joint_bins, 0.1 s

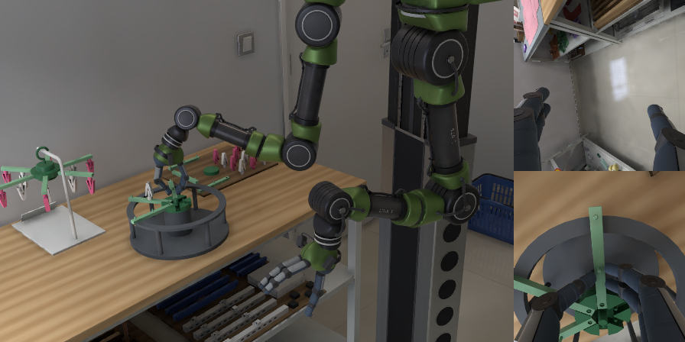R joints 36 3 109 17 -76 156, 465 -459 117, 0 1 -100, -98 18 1, 10, tips 0 -13 145, 12 15 147, -12 14 147. L joints 0 -20 130 0 -105 0, 431 221 124, 71 0 -71, -71 0 -71, 126, tips 0 75 145, 12 -74 147, -12 -74 147. Torso joints 695. Base. Camera 967 1251 955, -38 -83 -41, -90 44 -5

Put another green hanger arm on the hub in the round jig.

128 128 127 128 129 128 0 128 128 128 128 128 128 128 128 128 128 128 128 128 128 128 255 128 128 128 128 128 128 128 128 128 128 128 128 128
